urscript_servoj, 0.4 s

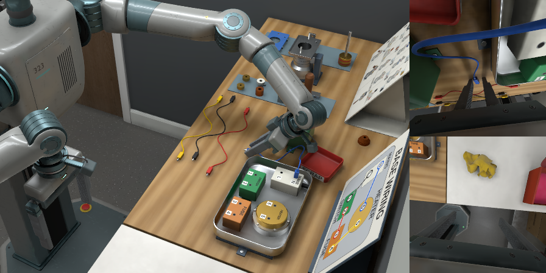R joints 110 69 -86 125 -70 104 -120, 438 -364 262, 0 0 -100, 0 -100 0, 128. L joints 89 22 -115 53 123 -103 27, 616 252 19, -62 0 -78, 1 -100 0, 27. Torso joints 705. Base. Camera 1068 -911 1245, -34 64 -69, 89 46 0
servoj([1.9280, 1.1992, -1.4924, 2.1887, -1.2203, 1.8233, -2.1017]) # right
rq_move(0) # right
servoj([1.5459, 0.3879, -2.0068, 0.9197, 2.1391, -1.8023, 0.4749]) # left
rq_move(201) # left
set_torso([0.705])
set_base([0.000, 0.000, 0.0000])

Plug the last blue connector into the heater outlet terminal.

servoj([1.5473, 0.3945, -2.0047, 0.9332, 2.1369, -1.7923, 0.4799]) # left
rq_move(255) # left
set_base([0.000, 0.000, 0.0002])
